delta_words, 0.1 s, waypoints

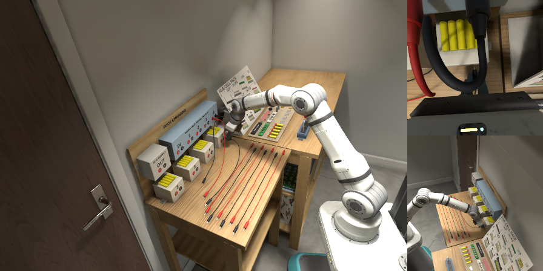R 47 775 1128, -29 94 17, 51 0 86, 10. Base. Camera 821, -7 55 83, 99 12 0

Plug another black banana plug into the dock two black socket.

R left 11 up 1 away 8 tipaway 0 close 9 B499500500
